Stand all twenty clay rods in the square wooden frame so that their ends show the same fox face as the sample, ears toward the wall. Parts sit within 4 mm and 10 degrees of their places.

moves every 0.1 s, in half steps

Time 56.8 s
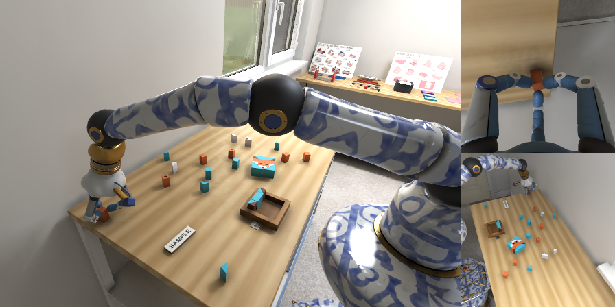C532 R424623360472596504413476458019t500481632i514508632m485509633e518540341

R517492502
R538482504500502498500
R577468505500504498500e539398481
R610456508500506498500
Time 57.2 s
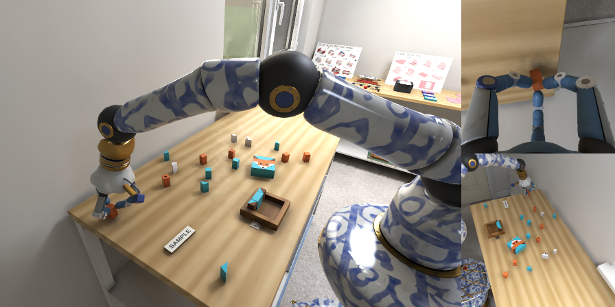C532 R432619361472596504412476459019t500481632i514508632m485509632e522527339

R627446508499506496500
R631444509499506494500
R629456510501506494500
R627470510501508494500
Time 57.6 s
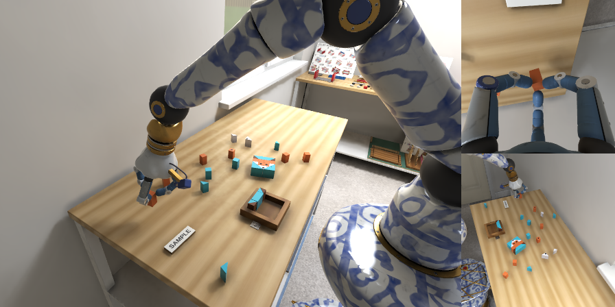C532 R458609363473596505410477463019t500481632i514508632m485509632e539503337

R627484510499508494500
R630494512499506494500
R627498510499506494500
R627500510499506494500
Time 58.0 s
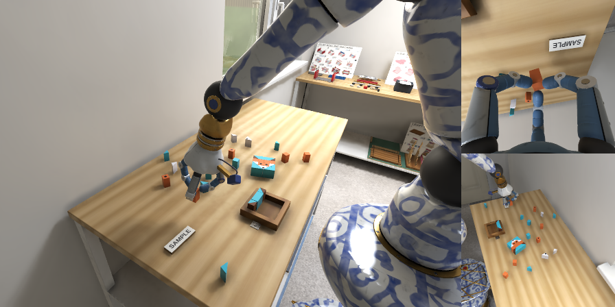C532 R485607365475597506408478468019t500481632i514508632m485509632e555490338

R628500512499508494500
R627502510499506494500
R627506510499506494500
R622512511499506494500
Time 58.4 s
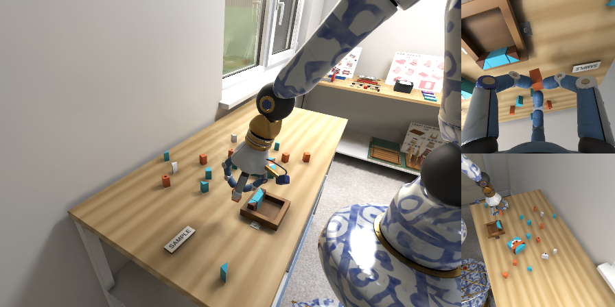C532 R512607367478597507406480472019t500481632i514508632m485509632e571482339

R592516508499506496500
R559518505
R528512504
hold
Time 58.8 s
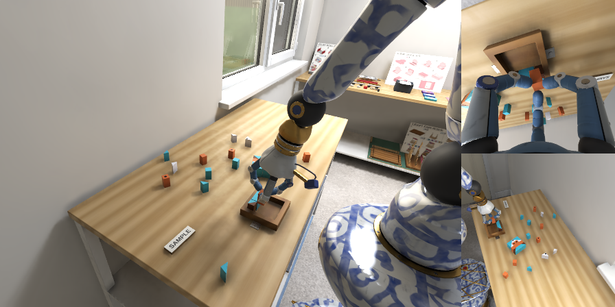C532 R526610369479597507405481475019t500481632i514508632m485509632e577481340

R500500500502500498500
R500500500
hold
R500500502498502500500
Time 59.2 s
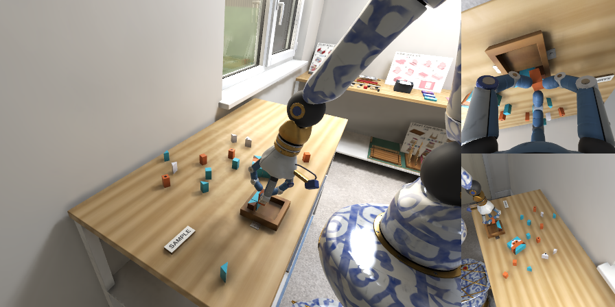C532 R526610369480598507405482475019t500481632i514508632m485509632e576481340

R498502500491502504500
R498506500486502509500
Rt500502499i500499500m501498499
R500504500
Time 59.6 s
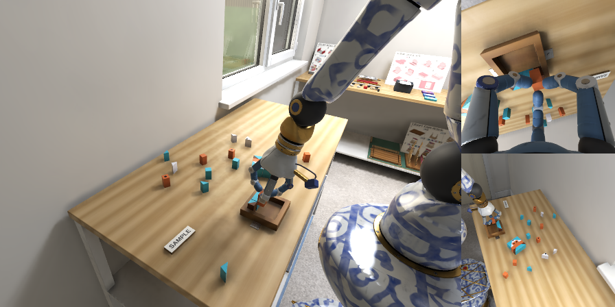C532 R526611369476597501405477477019t500481632i514508632m485509632e577481344

R500508498
R500516500
R500526502498500500500
R500534500
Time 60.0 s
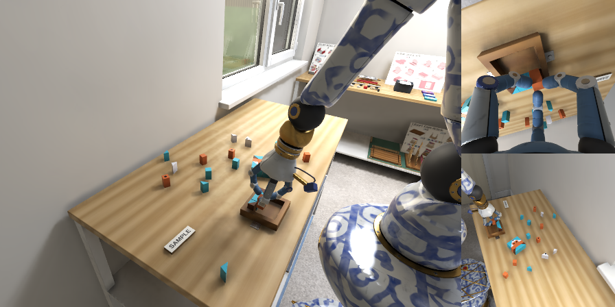C532 R526615368476597501405477477019t500481632i515508632m485508633e574482347

R498532500
R496524499
R494512499
R492504500
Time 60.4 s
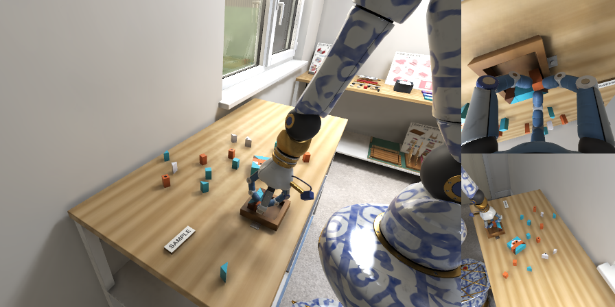C532 R525620368476597500405476477019t500481632i515508632m485508633e570485352

hold
hold
hold
R502500498t500501500m501499500
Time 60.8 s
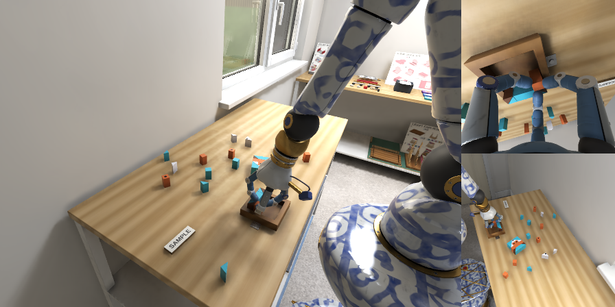C532 R524620368476597500406476477019t500481632i515508632m485508633e570485352

R502502498502498500500t500499500m501500500
Ri501501500m499501500
R500498500t500498500i502501500m498501500
R500490500t500497500i503502500m497501500
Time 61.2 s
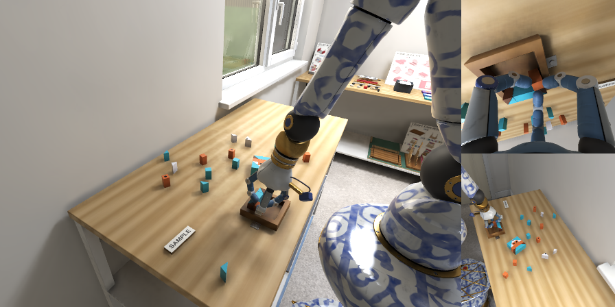C532 R525620368476597501406477476021t500480633i515508632m484509633e570485352

R498482500t500494500i506504500m494503500e506492474
R489474513500504500500i506504500m494503500e501492469
R476468532500506498500t500497500m496503500e493496471
R457464563496508493500
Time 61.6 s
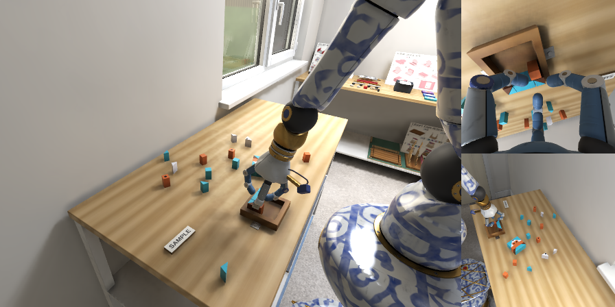C532 R522615371476597501405477478033t500474633i521512632m479512633e570484347

R438464588495512489500
R427478603497516486500
R427492605499516488500
R427500605499516488500
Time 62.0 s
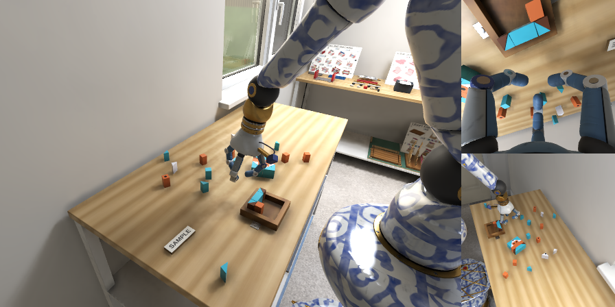C532 R508610391485599500402485488035t500474633i522513632m478513633e558490350

R427502605498516490500
R425508605500516490500
R427514603500516490500
R427528603500516490500
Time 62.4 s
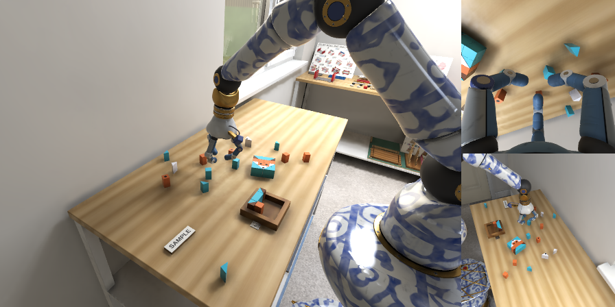C532 R493612413494600500400494500035t500474633i522513632m478513633e542506360

R430540600500514492500
R445542576501510494500
R466534547502506498500
R483518522502504502500
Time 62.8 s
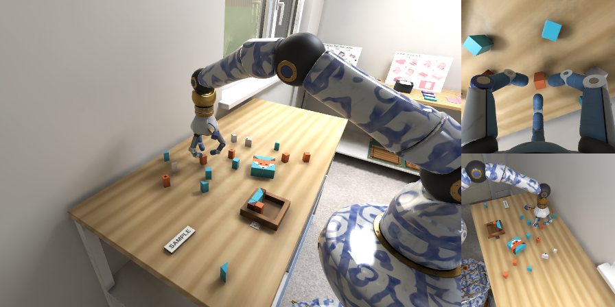C532 R482619428502600499400502508035t500474633i522513632m478513633e533529372

R494506508
hold
hold
hold
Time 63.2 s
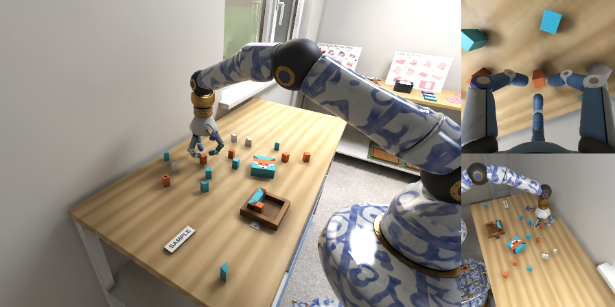C532 R481620429500600500400500509035t500474633i522513632m478513633e533530373

hold
R500506500498500500500t500506500i496498500m505497500
R500512500
R500510500i496498500
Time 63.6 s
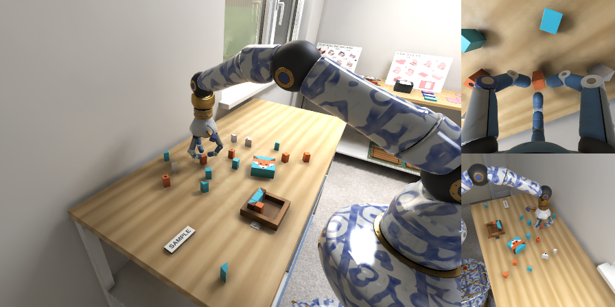C532 R481622429500600499400500509026t500479633i519511633m482510633e533531373

R500504500t500503500i496497500m505497500
Rt500503500i496497500m505497500
Rt500503500i496497500m505497500
Rt500504500i496498500m505497500
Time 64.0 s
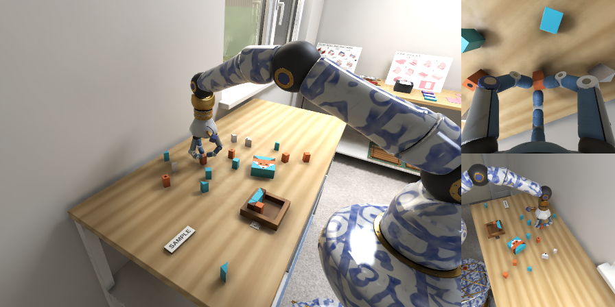C532 R481622429500600499400500509019t500482633i516509633m486508634e532531374

Rt500499500i499500500m501499499
Rt500501498i497499498m503498497
hold
hold
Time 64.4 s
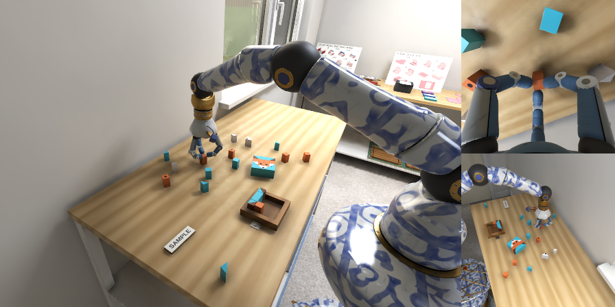C532 R481622429500600499400500509018t500482632i515509633m486508633e532531374

R503498497
R511492487500496500500i498498498e500478484
R524482470500494500500e506454470
R546468442500490500500e520418450
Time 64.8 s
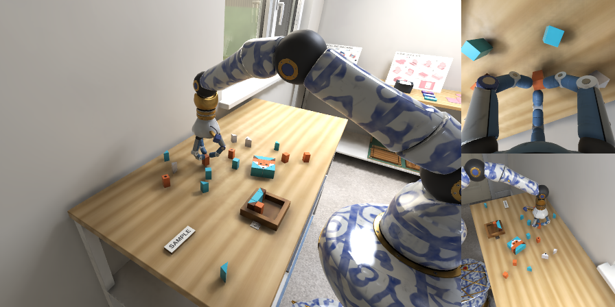C532 R484620425500600499400500506018t500481632i515509633m486508633e533526370

R568456419500486500500e536392434
R579446406500484500500
R581444404500484498500
R579458404499484496500
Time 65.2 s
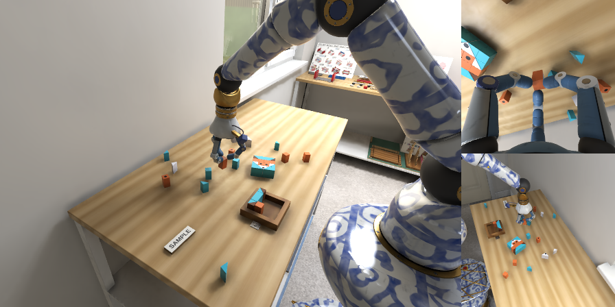C532 R501609406499600500400499494018t500481632i515509632m487508633e543503356

R580474402499484496500
R580488402497484497500
R581496404498482498500
R579502404498482498500
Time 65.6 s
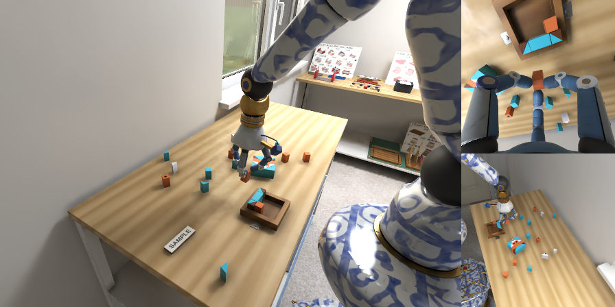C532 R518607386499600500402499482018t500481632i515509632m487508632e558489346

R577506407500484498500
R558512429499488496500
R537516457m501499499
R516512480498496498500
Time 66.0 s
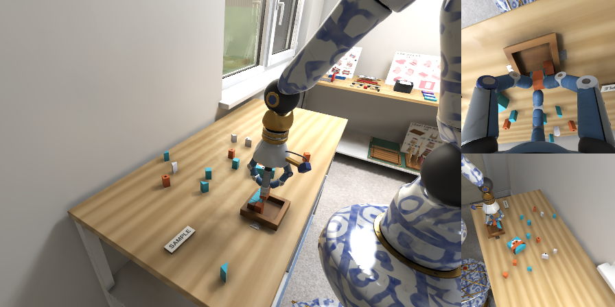C532 R528610373500600500403500475018t500481632i515509632m487508632e568484340

hold
hold
hold
hold
hold
